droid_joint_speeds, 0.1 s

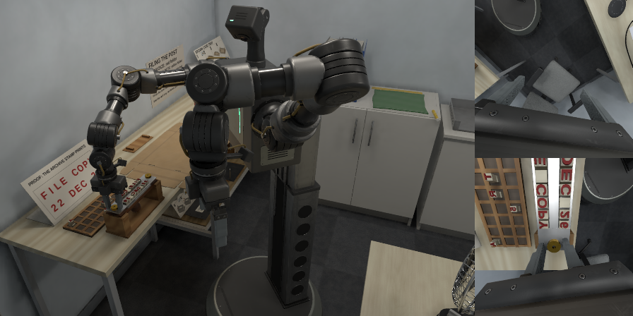R joints 95 1 -117 74 -65 12 103, 569 -51 125, 0 0 -100, -88 47 0, 34. L joints -1 133 7 111 -77 42 118, 355 524 453, 0 0 -100, 0 100 0, 110. Torso joints 773. Base. Camera 499 1115 976, -28 -81 -52, -94 33 -2

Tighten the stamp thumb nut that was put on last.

[0.24, -0.16, -0.60, 0.11, 0.58, 0.31, -1.79, 0.69, 0.01, -0.03, -0.01, 0.03, 0.01, -0.04, 0.02, 0.00, 0.015, 0.000, 0.000, 0.00]
